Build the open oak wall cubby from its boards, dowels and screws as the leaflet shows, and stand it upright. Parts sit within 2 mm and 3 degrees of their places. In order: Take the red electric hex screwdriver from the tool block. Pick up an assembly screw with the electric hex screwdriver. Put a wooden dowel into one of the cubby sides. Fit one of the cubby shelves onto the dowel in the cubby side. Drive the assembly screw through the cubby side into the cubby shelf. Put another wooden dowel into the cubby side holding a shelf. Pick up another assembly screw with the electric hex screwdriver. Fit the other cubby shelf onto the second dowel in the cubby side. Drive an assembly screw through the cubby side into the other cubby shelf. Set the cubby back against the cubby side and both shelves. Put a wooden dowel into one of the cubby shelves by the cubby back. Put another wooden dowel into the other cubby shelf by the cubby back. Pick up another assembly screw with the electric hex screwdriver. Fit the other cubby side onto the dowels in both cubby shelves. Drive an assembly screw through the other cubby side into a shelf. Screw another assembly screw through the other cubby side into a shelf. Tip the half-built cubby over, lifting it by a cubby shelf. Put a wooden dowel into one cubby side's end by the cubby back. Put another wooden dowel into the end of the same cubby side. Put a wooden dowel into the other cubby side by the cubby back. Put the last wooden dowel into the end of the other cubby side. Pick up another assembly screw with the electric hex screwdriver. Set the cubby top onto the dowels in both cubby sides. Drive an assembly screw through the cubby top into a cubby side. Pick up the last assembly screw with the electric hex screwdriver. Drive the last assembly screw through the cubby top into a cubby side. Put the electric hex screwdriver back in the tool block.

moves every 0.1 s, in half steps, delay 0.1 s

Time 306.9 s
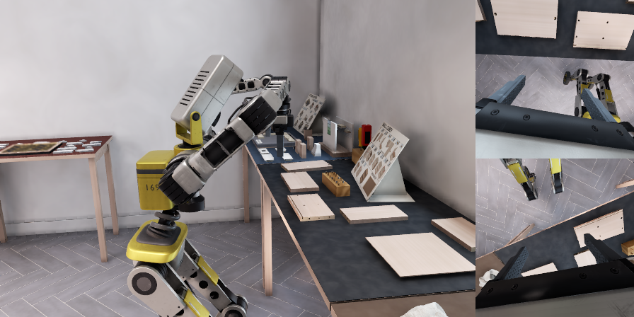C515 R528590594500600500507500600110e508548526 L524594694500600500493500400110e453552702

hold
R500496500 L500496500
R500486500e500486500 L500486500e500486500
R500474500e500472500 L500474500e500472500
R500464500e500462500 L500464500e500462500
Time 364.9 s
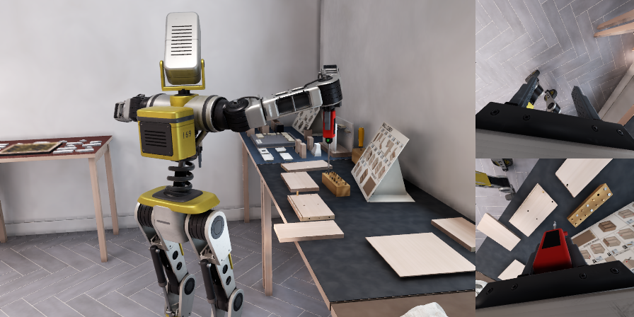C515 R580586667501600499542501591042e567541598 L430639721500600501598500519070e360569712

B441497555
B446497551
B452498545
B459499538
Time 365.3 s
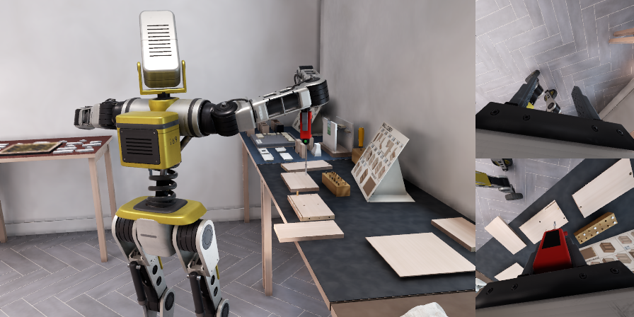C515 R558585666501600499526501597042e556541595 L400639694500600501593500536070e333569673

L502502501 B467499531
R503500500 B475499523
R503500500 B484500515
R503498500 L502500501 B493500507
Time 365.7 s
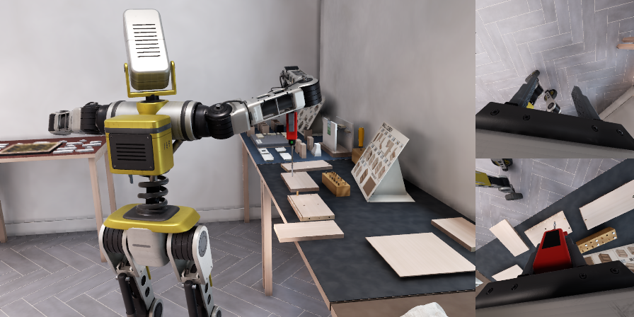C515 R545585663501600499516501599042e550541593 L386639675500600501589500545070e320569648

B499500498
R502500501 B500500490
B499500481
B498500473
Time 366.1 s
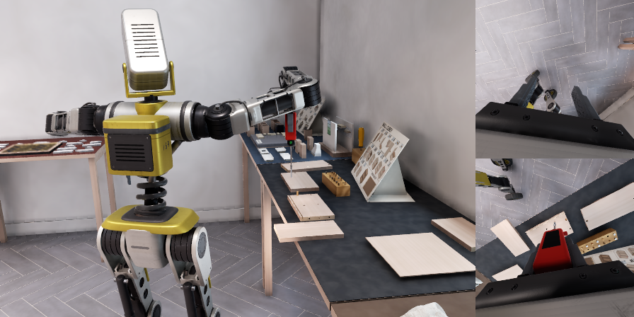C515 R545586662501600499516501599042e550541591 L385639674500600501590500545070e320569646

L503500500 B497500466
R501498498 B497500459
B497500451
B497500445
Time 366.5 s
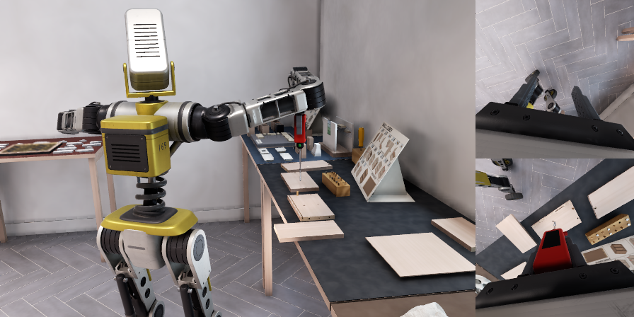C515 R554586647501600499526501597042e551541577 L396639676500600501594500535070e329570656

B497500439
B496501434
L500500500500502500500 B496501429
R500496497 B496500426
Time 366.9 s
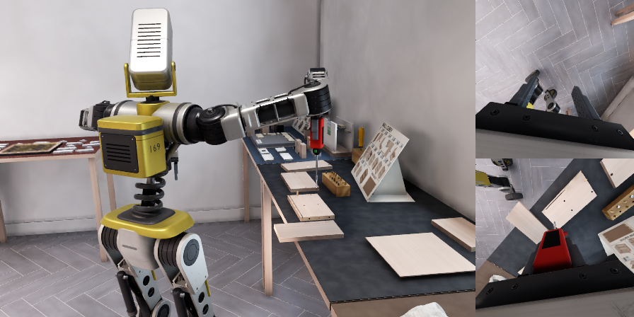C515 R565586621501600499544501590042e550542551 L416639678500600501599500517070e346570671

B496500423
B496500421
L500498500 B495500420
B495500419
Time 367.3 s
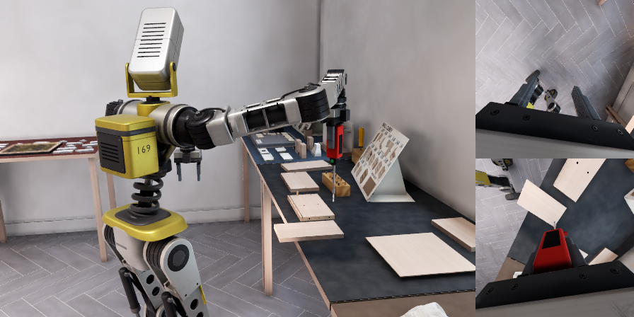C515 R573586584500600499564501577042e542542520 L442639675500600501600500493070e372570685

B496501419
B496501421
R499498502 B496500424
B496500427
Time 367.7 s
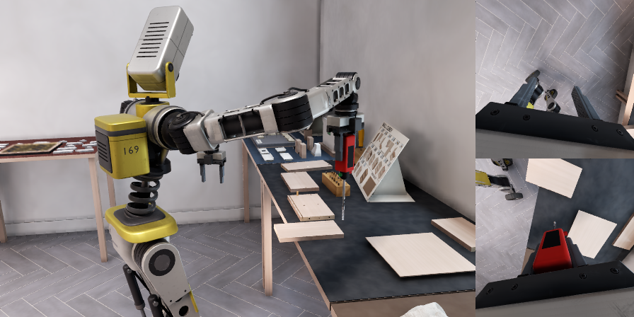C515 R571586544500600499581501559042e525542491 L467639666500600501595500468070e401570692

B496500430
B496500434
B496500440
B497500446
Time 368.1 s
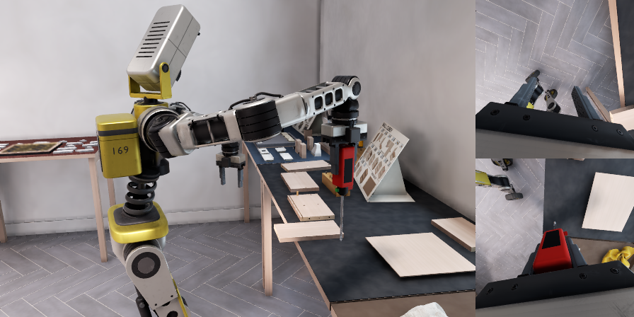C515 R561586511500600499592501540042e505542469 L486639652500600501586500448070e428570692

R500498503 B498500453
L499500502 B498500460
B498500467
B498500474
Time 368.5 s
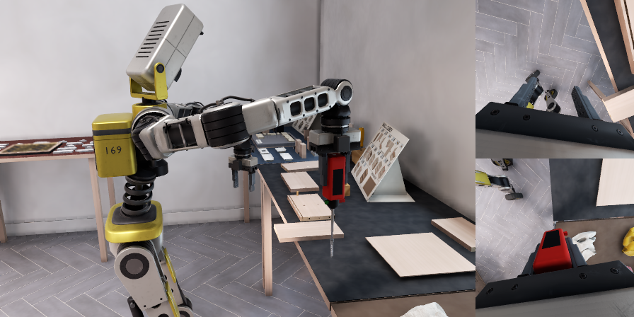C515 R551586490499600499597501526042e488542457 L497639641500600501577500436070e446569689

B499500483
R502496504 L499502502 B500500491
hold
L499500502
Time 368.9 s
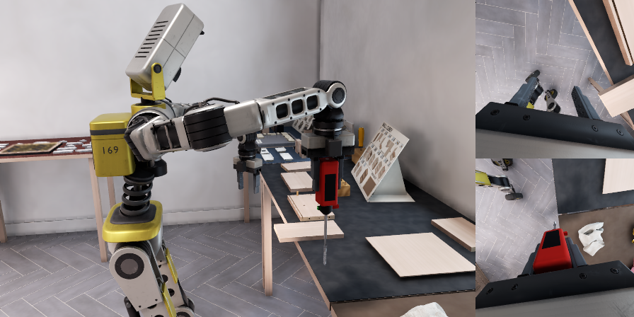C515 R546586483499600499598501520042e482541453 L501639636501600501573500432070e452569688

R498498499
hold
L500500500500498500500
hold
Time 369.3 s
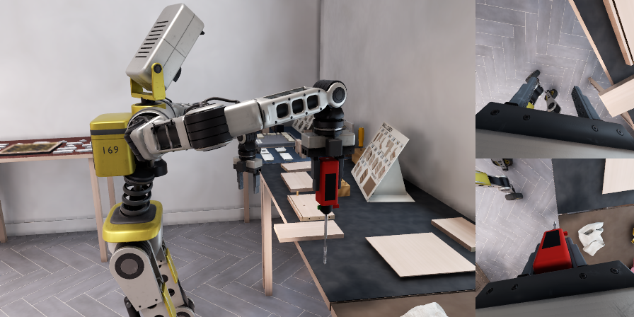C515 R546586483499600499598501520042e482541453 L501639636501600501573500432070e452569688

hold
L516490503498500496500
L535478509496498489500
L558464513493496481500
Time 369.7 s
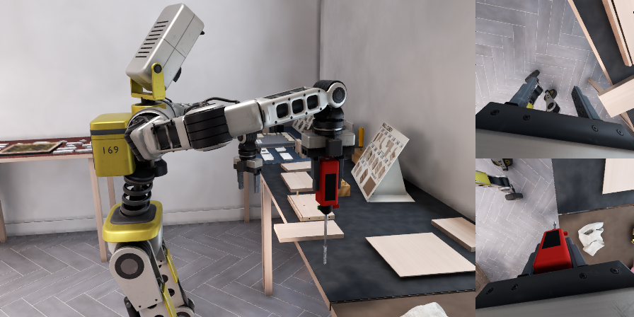C515 R546586483499600499598501520042e482541453 L502638637502600500574499432070e452569688

L576450516490496475500
L587442519489494472500
L589440519489494470500
L592440519488492468500
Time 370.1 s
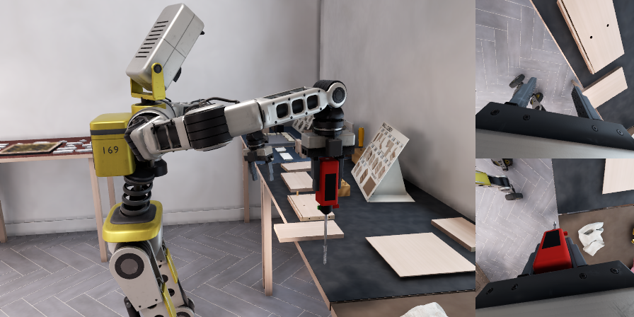C515 R546586483499600499598501520042e482541453 L518628640519598494574482436070e451567688

L593438517485492469500e507490498
L592438516481492467500e507488498
L592436516479490466500
L593434514476490463500
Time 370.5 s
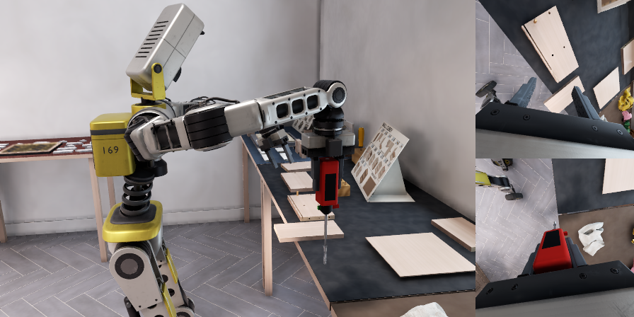C515 R546586483499600499598501520042e482541453 L539614644542589484571457444070e453565688

L593434511473488464500
L592434510469488463500
L587432509467488461500
L580436505465486462500
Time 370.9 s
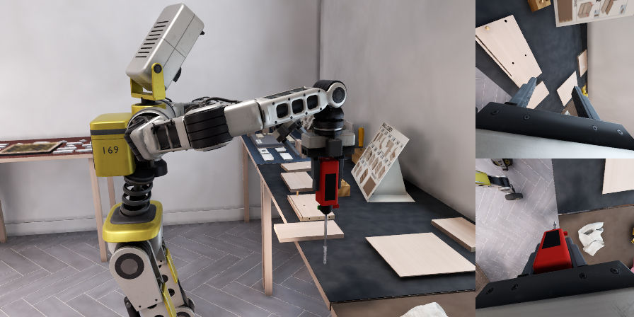C515 R546586483499600499598501520042e482541453 L559599646566570473559429462070e455566687

L571440500462486462500
L559448498459488465500e515520489
L549454495458488466500
L539458489458490466500
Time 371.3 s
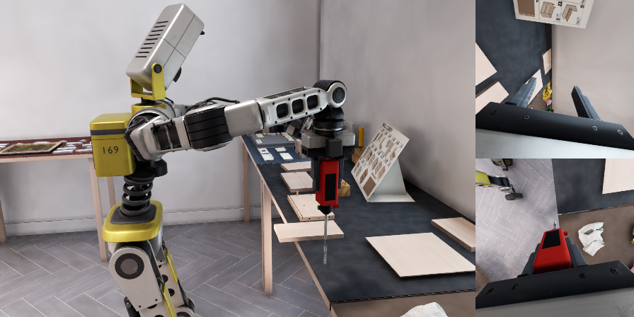C515 R546586483499600499598501520042e482541453 L575586647585539464538408491070e459570684

L529464485458492466500
L518472479456492468500
L504484471458494469500
L477506454472498481500
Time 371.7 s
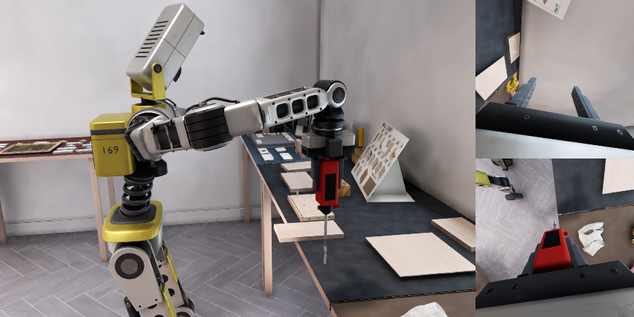C515 R546586483499600499598501520042e482541453 L582578643593504463514404524070e461581680

L450528436488504495500e473488522
L434536430497506500500
L430550434503504503490
L430556440505500504500
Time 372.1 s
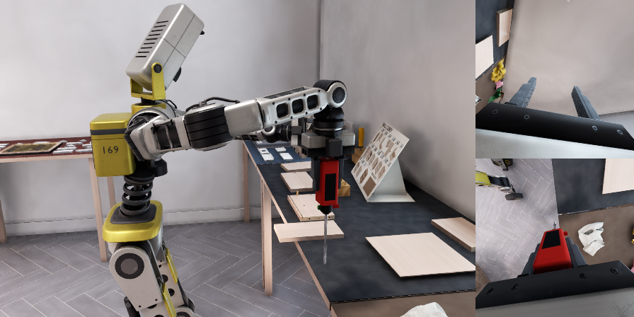C515 R546586483499600499598501520042e482541453 L573582631592492463507407537070e457583681

L429556444506500505480
L429558444507498504500
L431560446509498502500
L432562447509496502500
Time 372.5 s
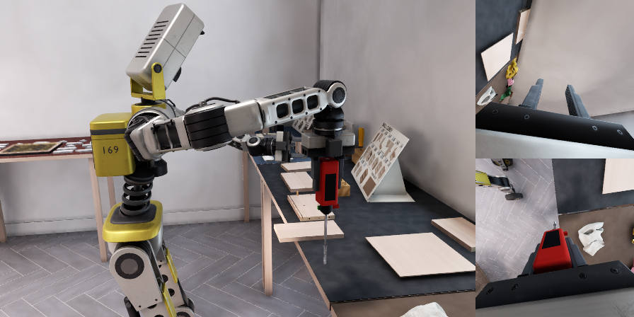C515 R546586483499600499598501520042e482541453 L557595618593497463510406533044e453582684

L432562450507496504500
L434562448509494502500
L435564450509492502500
L437566451509492502500e504546474
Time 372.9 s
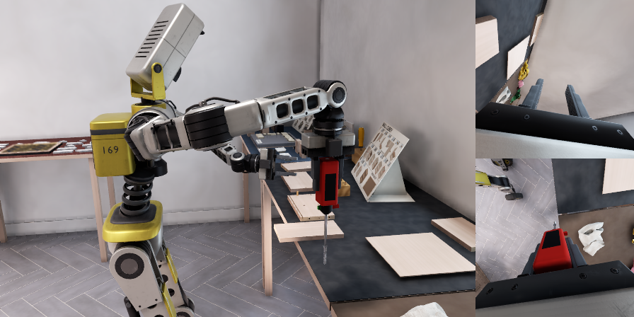C515 R546586483499600499598501520042e482541453 L542609607594501467511404527044e451588682

L440568451510492501500e505550467
L442570450510490501500e504558459
L444574452510488501500
L448576453511486499500
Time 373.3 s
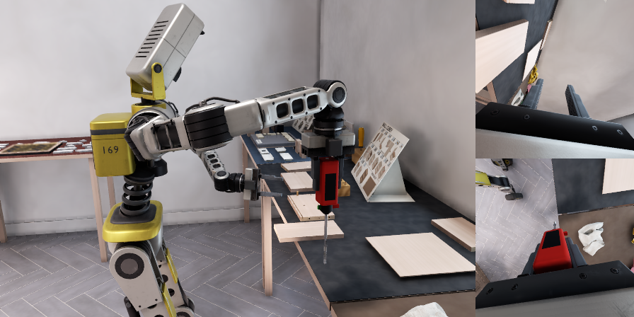C515 R546586483499600499598501520042e482541453 L529624596596504473510403520044e452600675

L453578454513484500500
L463582455514480499500e495568420
L474586457515476497500e496564407
L494584461515472495500e495558395
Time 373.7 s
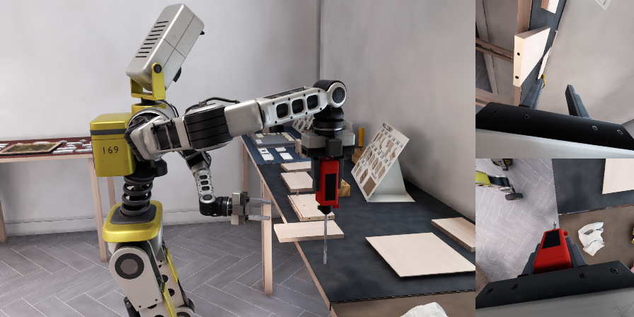C515 R546586483499600499598501520042e482541453 L518642585599505487507401512044e450615660

L513578469515472495500e498548392
L524558481512476495500e502530412
L523536491508482497500e505514439
L513518498504492498500
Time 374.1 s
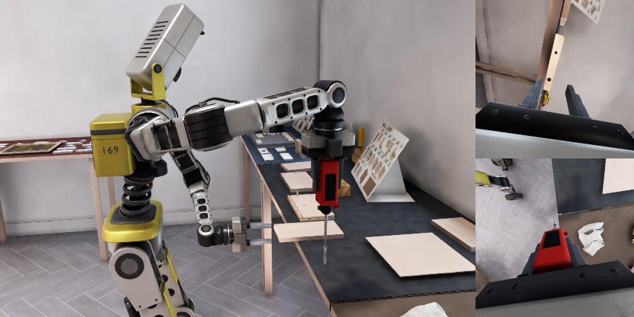C515 R546586483499600499598501520042e482541453 L520658578600501507501400502044e450626637

hold
hold
hold
L517502504
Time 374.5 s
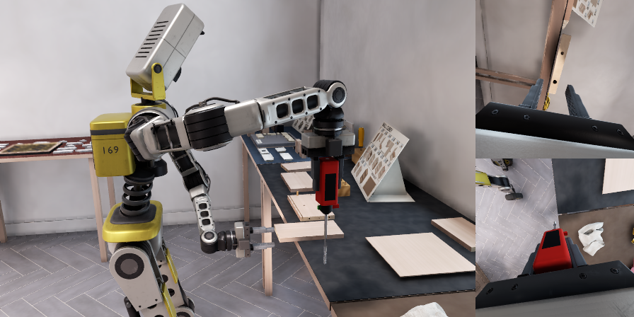C515 R546586483499600499598501520042e482541453 L522660578599500511500400500044e450626633

L538502509
L550500509
L554500507
L547500506
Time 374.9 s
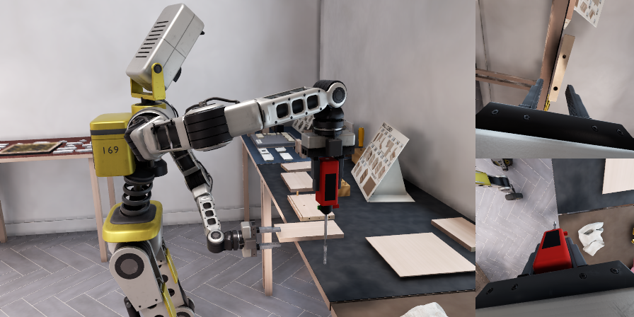C515 R546586483499600499598501520042e482541453 L529661579599500511500400500044e453625633

L536500504
L519500503e515492497
hold
L500498500
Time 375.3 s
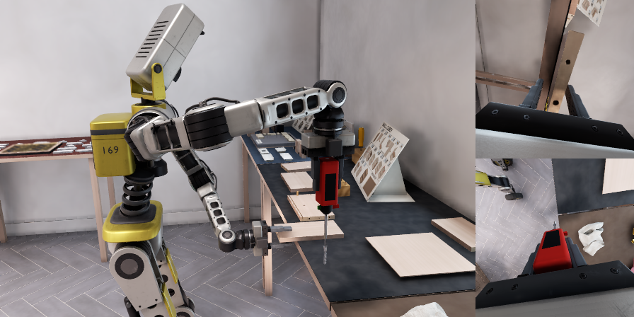C515 R546586483499600499598501520042e482541453 L537661580599500511500400500044e457624631

L500500500499500502460
L500500500499500502460
L500500500500500500477
hold
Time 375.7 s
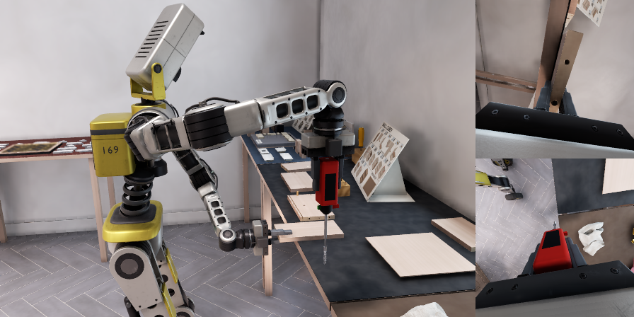C515 R546586483499600499598501520042e482541453 L537660580599500511500400500016e457623631

hold
hold
L500486500
L497466503
L487444518
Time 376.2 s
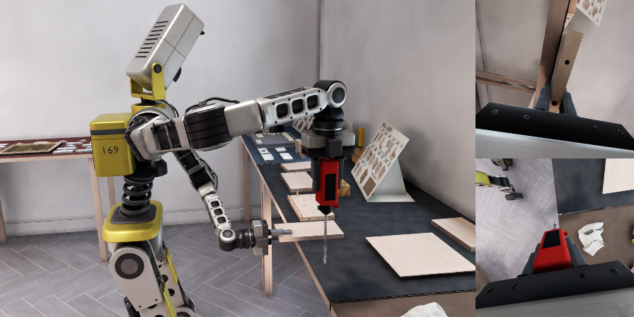C515 R546586483499600499598501520042e482541453 L537660580599501511501400500016e457623632

L475436539
L466444561e485480579
L459462575e477476585
L455480586e466474582
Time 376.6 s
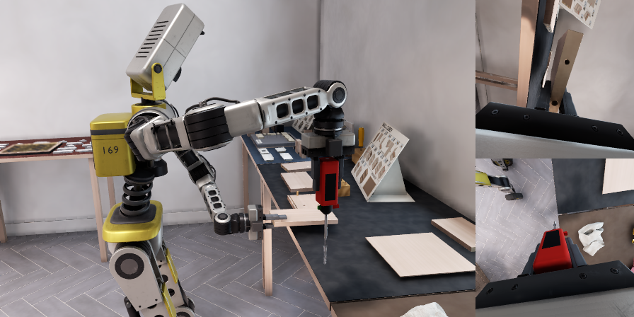C515 R546586483499600499598501520042e482541453 L532648588599502511502400501016e454621646

L454494590e460472577
L457504590e458470570
L458510588e459468563
L460510589e460464558
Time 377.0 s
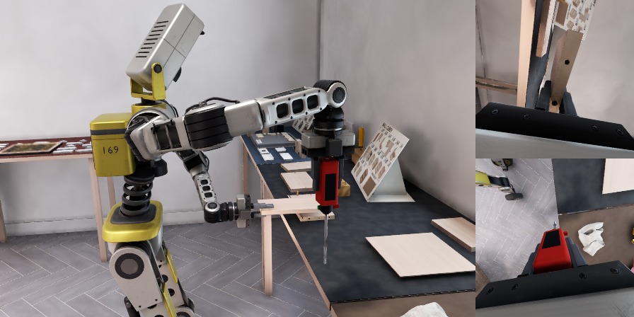C515 R546586483499600499598501520042e482541453 L522646608599501510501400501016e446614664

L459508591e461460554
L460506587e464460548
L465504578e468462541
L475500560
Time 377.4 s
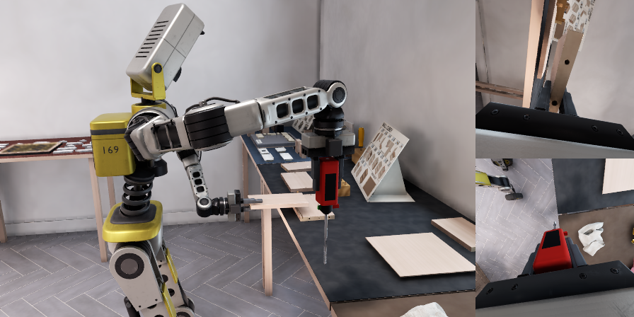C515 R546586483499600499598501520042e482541453 L513648627599501510501400501016e437605676

L483498541
L490498521
hold
hold
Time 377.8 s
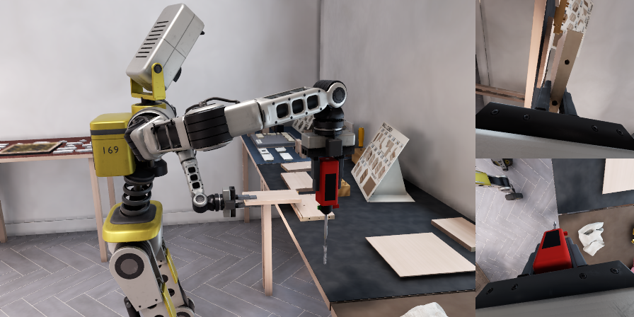C515 R546586483499600499598501520042e482541453 L508649637599501510501400501016e433600681

hold
B504500502
B515500506
B530500513
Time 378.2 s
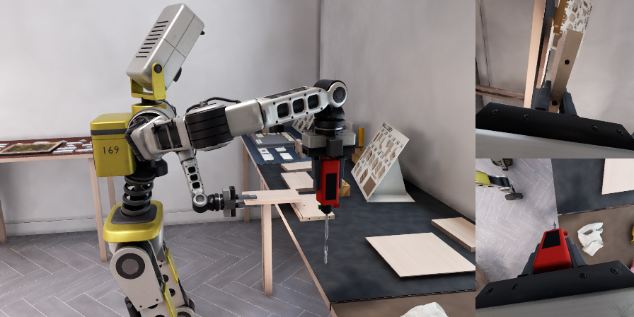C515 R547585484500600499598501521042e483541453 L509648638599501511501400501016e433600681

B543501518
B551501522
L502498501501500496500 B555501523
R499498502 B553501522
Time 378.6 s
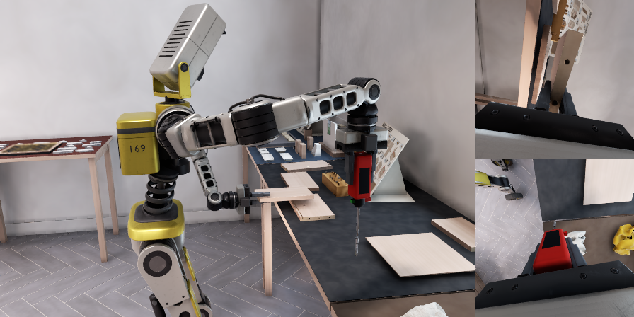C515 R571586495500600499596501526042e505541459 L524649646599501517501400501016e444600684

L499500502501500498500 B545501519
L497498500 B533501515
R494494498 B518500509
hold
